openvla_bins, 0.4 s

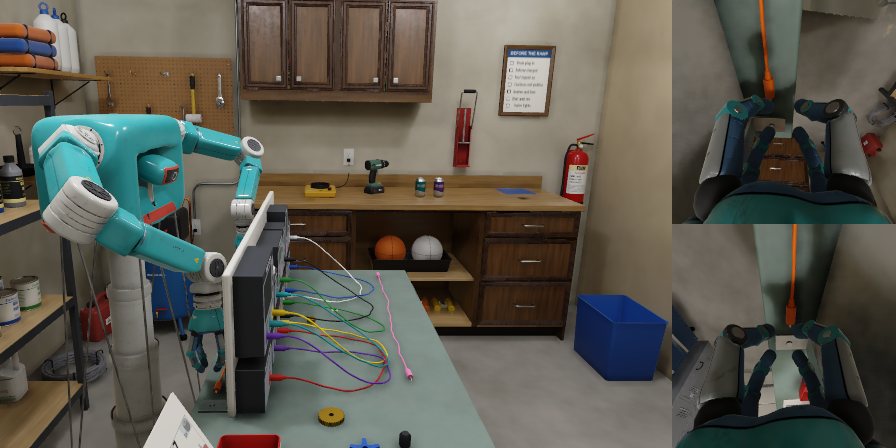R -276 308 1085, 4 100 2, 73 -2 -68, 32, tips 0 -23 123, 22 0 124, 0 23 123, -22 0 123. L -311 144 1768, 3 91 42, -68 32 -66, 35, tips 0 25 123, 24 0 123, 0 -24 123, -24 0 123. Base. Camera 626, 2 -97 -24

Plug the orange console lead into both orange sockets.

130 134 133 138 128 129 66 128 128 128 128 128 128 128 128 128 128 128 128 133 134 125 121 128 128 46 128 122 126 119 128 124 128 137 124 137 128 125 128 128 128
